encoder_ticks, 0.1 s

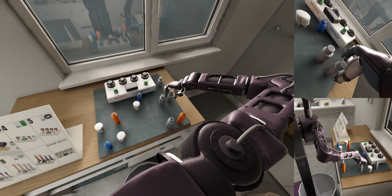R joints 90 103 -115 115 61 -32 26, 377 -434 87, 0 0 -100, 100 0 0, 57, tips 13 5 105, 20 76 106, 5 73 105, -8 34 56, -18 33 50. Torso joints 658. Base. Head -37 51. Camera 131 -58 593, 49 -37 -79, -60 -80 0
3073,3219,736,3356,2745,1688,2346,57,13,5,105,20,76,106,5,73,105,-8,34,56,-18,33,50,658,0,0,2048,1628,2632

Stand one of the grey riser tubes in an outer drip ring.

3064,3206,714,3345,2711,1715,2378,50,13,9,105,20,73,106,5,68,105,-8,34,55,-17,33,49,658,0,0,2048,1629,2632
